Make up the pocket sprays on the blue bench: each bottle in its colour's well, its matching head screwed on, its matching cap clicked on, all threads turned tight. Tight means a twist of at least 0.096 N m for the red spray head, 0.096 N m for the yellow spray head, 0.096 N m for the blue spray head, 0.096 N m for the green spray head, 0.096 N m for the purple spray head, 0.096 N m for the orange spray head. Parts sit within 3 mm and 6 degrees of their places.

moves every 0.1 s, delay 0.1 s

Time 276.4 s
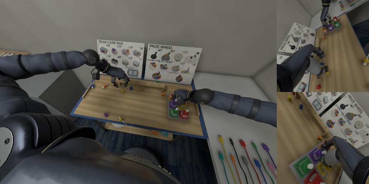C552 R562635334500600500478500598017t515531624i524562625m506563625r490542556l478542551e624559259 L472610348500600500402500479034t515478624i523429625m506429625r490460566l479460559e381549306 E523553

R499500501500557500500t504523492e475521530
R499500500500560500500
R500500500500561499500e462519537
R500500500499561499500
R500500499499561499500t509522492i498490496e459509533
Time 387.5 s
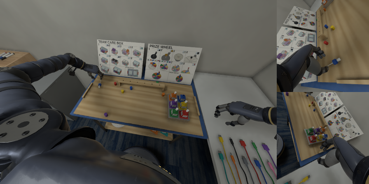C552 R602609294501600500447500585033t515523624i524571625m506570625r490540566l479539560e634549199 L415635390498599512401500489038t515480625i523426625m507426625r491460566l479461560e386562312 E523553

L500508495
L500509498
L500506499
hold
hold
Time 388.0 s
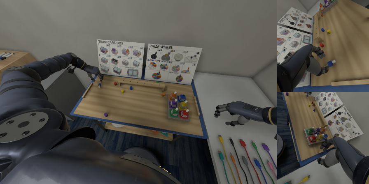C552 R602609294500600500447500585033t515523624i524571625m506570625r490540566l479539560e634549199 L415638387500600500400500493039t515480625i523426625m507426625r491460566l479461560e390564316 E523553

hold
L500500500499500500500
hold
hold
L500510500
L500520500501500501500
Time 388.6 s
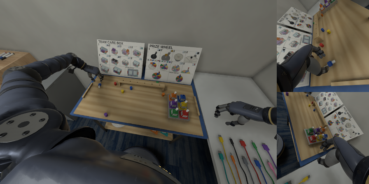C552 R602609294500600500447500585033t515523624i524571625m506570625r490540566l479539560e634549199 L415638387500600499400500493039t515480625i523426625m507426625r491460566l479461560e390564316 E523553

L500525500
L499524500
L500519500
R500500500 L500512500t500494500i500504500m500505500
L500505500t500488500i500511500m500512500
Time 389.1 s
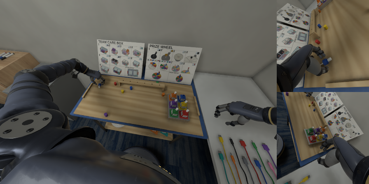C552 R602609294500600500447500585033t515523624i524571625m506570625r490540566l479539560e634549199 L415649387500600500400500493039t515480625i523426625m507426625r491460566l479461560e393570318 E523553

L500501500500499500500i500511500
L500500500t500495500i500505500m500506500
Lt500499499m500502499
Lt501493498i500502499m500503498r500500499l500500499
L499501500500501500500t501487496i499505498m499506497r500500497l501500497
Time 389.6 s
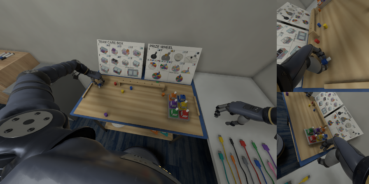C552 R602609294500600500447500585033t515523624i524571625m506570625r490540566l479539560e634549199 L415651387500600500400500492022t515473625i524435626m507435626r491460566l479461560e394570318 E523553

Lt501484495i499506498m499507497
L500500500t501486496r500500497l501500497
Lt500491498i499504499m500505498r500500497l501500498
Ll500500498
Lr499500497l500500498
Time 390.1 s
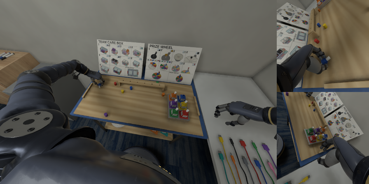C552 R602609294500600500447500585033t515523624i524571625m506570625r490540566l479539560e634549199 L415651387500600500400500493020t516470624i524435625m506436625r491460562l479461556e394571318 E523553

Ll500500498
R499500501501499500500t500504500i500496500m500496500 L500498500i500504499r500499497l500499498
R491498507504497502500i500495500m500495500 L500488500
R482496514507494505500t500504500i500495500 L502477499500499500500r500499498l500499498
R473495521511490507500t500503499i500498499 L513472497498497500500
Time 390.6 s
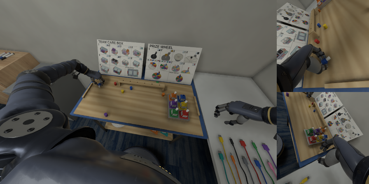C552 R600609296499600502445498584027t515526624i524568625m506567625r490540566l479539560e634549200 L415649387500600500400500493020t515471624i524435625m506436625r490459558l479460553e393570318 E523553

R466494527514488509500t501512497i499494498m500495498r500500498l500501498e503496525 L526474493496495499500
R461493531516487510500t500502500i500499500m500499500r500501500l500500499e503497531 L541478490494493497500r500499499l500499499
R459493533517486511500t500507499i499496500m500496499r500500499l500500498 L550483487492491496500
R458493534518485511500t499494502i500503501m500502501r500500501l500500501 L554485486491490496500
R458493535518485511500t499496501i500502501 L554485486492490496500t499490497r499498499
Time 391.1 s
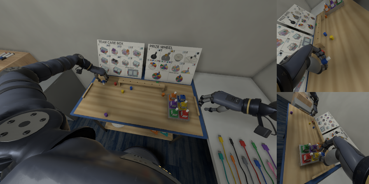C552 R581606311481595524431469566015t516533623i523563625m506563625r490540565l479539559e636549213 L431637383503600492402502482020t515471624i524435625m506436625r490458556l478458551e388564314 E523553

R458493536518485511500 L554484485492490497500t499491497e502494504
R457493536519485512500e491549539 L554485485491489497500t499490497e504494506
R457493535519485512500e484560539 L555485486491489496500t500489497i499505499m500506498
R458494535518485512500e476565539 L554485485492490496500t501488497i499506499m500507498
R459494535518486511500e467564541 L554485485492490496500t501487497
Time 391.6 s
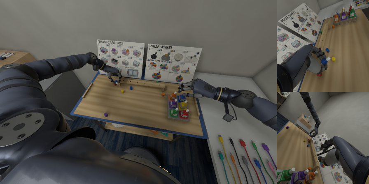C552 R558602330453577543427439530021t515529624i523565626m506565625r490540566l479539560e633569234 L460629375512597478407503464020t515470624i524435625m506435625r490457556l478458551e390561316 E523553

R460496533516487510500e459559540 L554485485491490496500t501488497
R466502528512491507500e459548533 L553485486491489496500t501487496i499506498m500508497
R473507521507495504500e466534524 L553485485492489496500t500489497i499505498m500507497
R482509513503498502500e478519515 L554485484492490496500t500491498m500506498
R490507507 L554484484492490496500
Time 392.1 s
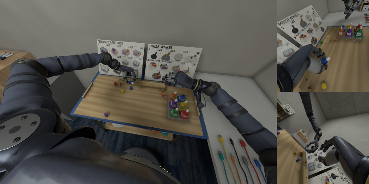C552 R538601346434558548434425499021t515529624i523565626m506565625r490540566l479539560e614596253 L489621366523591467416502446020t515470624i524436625m506436625r490457556l478458551e397560322 E523553

R496504503 L553485485492490497500t500491498i499504499m500505498
L551486486492490497500
R499500501 L543488488493491497500e523491515
L534491490494493497500
L523493493496495498500
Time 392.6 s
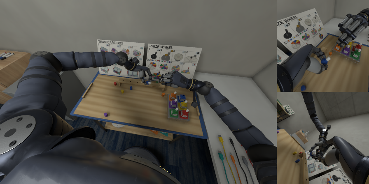C552 R535602349433557548435424498021t515529624i523565626m506565625r490540566l479539560e610598255 L517613359535585459426498433020t515471624i523436625m506436625r490457556l478458551e409557332 E523553

R500499499 L514496495498497499500
L507498498499498499500
L503499500
L501500500
R501500500
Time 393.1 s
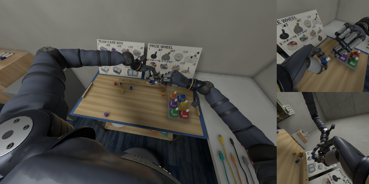C552 R535602349433557548435424498021t515529624i523565626m506565625r490540566l479539560e611598255 L524610357539582458430496429020t515471624i523436625m506436625r490457556l478458551e414556334 E523553

hold
hold
hold
R496505504
R491510508
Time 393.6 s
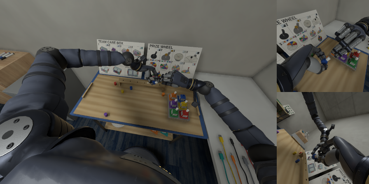C552 R535602349433557548435424498021t515529624i523565626m506565625r490540566l479539560e611598255 L524610357539582458430496429020t515471624i523436625m506436625r490457556l478458551e414556334 E523553

R489513509
R489511508499500500500
R492508506
R494505504500500500500t500504500i500495499m500496500
R497502502501499500500t500505500i500494499
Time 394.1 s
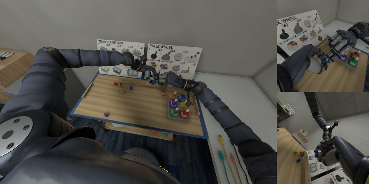C552 R530607352433557548435424499021t515529624i523565626m506565625r490540566l479539560e606601259 L524610357539582458430496429020t515471624i523436625m506436625r490457556l478458551e414556334 E523553

R499501501501499499500t500505500i500494500m500495500
R500500500t500504500i500496500m500495500
Rt500504500i500496500m500495500
Rt500499500i500495500m500495500
Ri500499500m500495500
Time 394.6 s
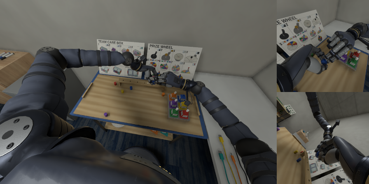C552 R529608353433557548434425498008t515534625i524558625m506557625r490540566l479539560e605601260 L524610357539582458430496429020t514471624i523436625m506436625r490457556l478458551e414556334 E523553

R500500500499501501500i500501500m500495500
Rt501505499i500498499m500499499
Rt501511497i499494498m500498498r500500498l500500498
Rm500497497r500500497l501500497 L500499500
Rt501510497m500496497
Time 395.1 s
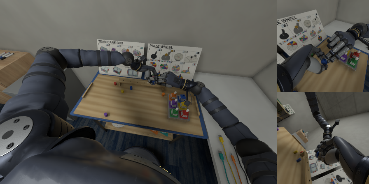C552 R529608353433557548435424499006t515534624i524556625m506555625r490540565l479539559e605601260 L524610357539582458430496429020t514471624i523436625m506436625r490457556l478458551e414556334 E523553

Ri499494498m500495497r500500497l501501497
Rt501510497r500500497 Lt501493498i500503499m500504498
Rl500500498 L500501500t500498500i500501500m500501500
Rr500500497l500500498 L501502501t500501500i500499500m500499500
Lt500502500i500497500m500498500
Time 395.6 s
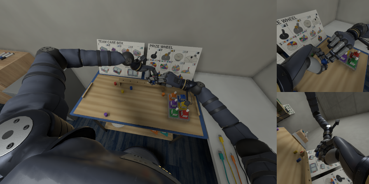C552 R529608353433557548435424499005t515535624i524556625m506555625r490540561l479540555e605601260 L524610357539582458430496429021t515472624i524436625m506436625r490457556l478458551e414556334 E523553

Ri498493498r500501497l500501498 L500500500t500503500i500496500m500496500
Rt501511497m499497499l500501498 L500500499501501500500t500503500i500495500m500495500
L499498500t500504500m500495500r500502504l501502502
Rr499501499l500501499 L496490504500500500500l500501503
Ri498492497m500496498l500501499 L490481509r500502507l501502506
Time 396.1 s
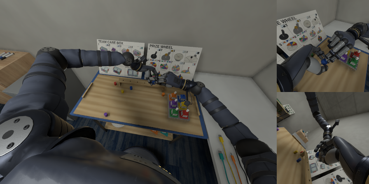C552 R529608353433557548435424499004t514535624i524556626m506554624r490541557l479541552e605601260 L524611357538582458429497430031t514476625i524430625m506430625r490457556l478459551e414556334 E523553

Rt502511497r500501499 L482476511502501501500r500500504
R500498500r500501499 L473478508505505503500r500500502l500500502
R506490499498498497500t503512496r500502499 L462489498510511506500r500500502l500500502
R514483498497496492500 L453501489515516508500i500499501r500500502e468495480
R527484498495492485500t503513496i498491497 L449508484518518509500l501501502e465497475
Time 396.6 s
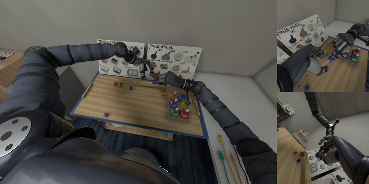C552 R530607353433559546434425499004t514536624i524556626m506553624r490542556l478542551e606600260 L512602360532587462424499435034t514478625i524429625m506428625r490459563l478460557e406553330 E523553

R538491497492488478500 L448510482518519509500r500500502e464498473
R546496497490486474500i498491496 L449511482518519509500e467500469
R550497497489485472500i498490496m500496499 L451511482517519508500r500501501l500500501e468500469
R550497496488485471500 L457510485515516508500
R550497496488485470500e490454525 L465507488512513506500
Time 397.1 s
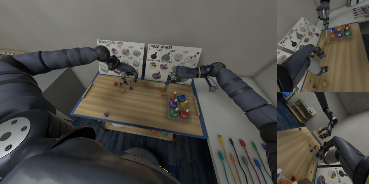C552 R551604351455586524411455491003t515536624i524555626m506553624r490543556l478542551e613577269 L484608352508599487407503464034t514478625i524428626m506428625r490459566l479461559e388553314 E523553

R548499496489485470500e484457527 L476505491508509504500
R546501497490485473500 L486504494504505503500
R536509497493490481500 L494502498502503502500
R524519497496495490500 L498501500
R512521498498497496500
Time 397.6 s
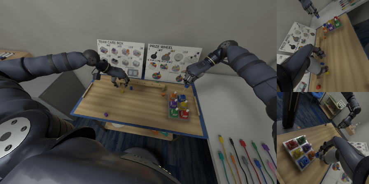C552 R577605348496600501404497473003t515536624i525555626m506553625r490543556l478542551e606559280 L473610349500600500402500479034t514478625i524428626m506428625r490460566l478461560e381553305 E523553

R503515500 L500499499
R499507500
R499503500 L499500500
hold
hold
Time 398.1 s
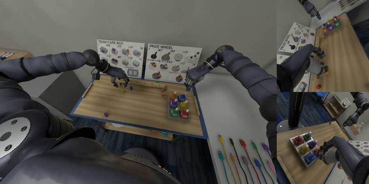C552 R580611347500600500405500470003t515536624i525555626m506553625r490543556l478542551e604561281 L472610349500600500402500479034t514478625i524428626m506428625r490460566l478461560e381553305 E523553

Rt503514495i497490496m500498499
R500500499 L501500500
hold
hold
R501501501499500503500
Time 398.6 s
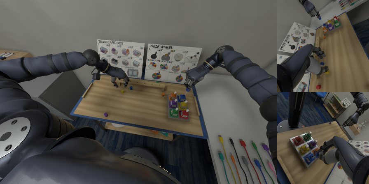C552 R580611347500600500405500470003t515536624i524555626m506553625r490543556l478542551e604561281 L472610349500600500402500479034t514478625i524428626m506428625r490460566l478461560e381553305 E523553

R501503501498500505500
R501505500498500506500
R501507500498500505500
R501511500
R500516501
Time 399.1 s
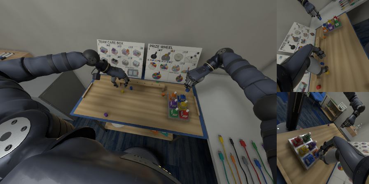C552 R580613347492600497405491470003t515536624i524555626m506553625r490543556l478542551e602563283 L472610349500600500402500479034t514478625i524428626m506428625r490460566l478461560e381553305 E523553

R500521500
R500523500
R500521500
R500517500
R500512500
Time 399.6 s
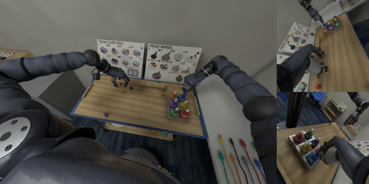C552 R580624347492600496405491470003t515536624i524555626m506553625r490543556l478542551e598569284 L472610349500600500402500479034t514478625i524428626m506428625r490460566l478461560e381553305 E523553

R500509500
R500506500
Rt504513496i497489496m500498500
hold
hold
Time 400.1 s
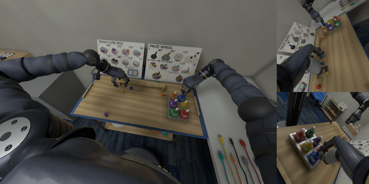C552 R580628348492600497405491470003t515536624i524556626m506554625r490543556l478542551e597570285 L472610349500600500402500479034t514478625i524428626m506428625r490460566l478461560e381553306 E523553

hold
R501502500500510500500e516501489
R501502500500520500500
R502502499500524500500
R501502499500523501500t503511497i498492497m500499500
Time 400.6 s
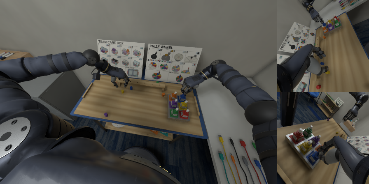C552 R581628348491600498402491483003t515536624i524555626m506553625r490543556l478542551e603571280 L473610349500600500402500479034t514478625i524428626m506428625r490460566l478461560e381553305 E523553

R500502499500514501500t501504499i499497499
R500502500500505500500t500499500i500501500m500501500
Rt500498500i500502500m500502500
Rt500497500i500503500m500504500
Rt501496500i500504500m500505501
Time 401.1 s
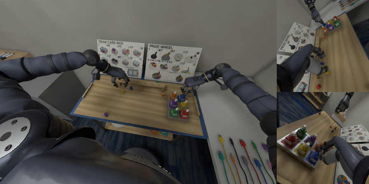C552 R580628348491600500401491504006t514534624i524557626m506554625r490543556l478542551e610573274 L472610349500600500402500479034t514478625i524428626m506428625r490460566l478461560e381553306 E523553

R501501499t501489500i500514499m500517501r500498504l500498504
Rt501492500i499511500m500519501r500499503l500499503
Rt500495500m500517501r500498507l501498506
R499503500500497497500m500503500r500499504l500500503
R498508498500493492500m500497500r500500504l500500503
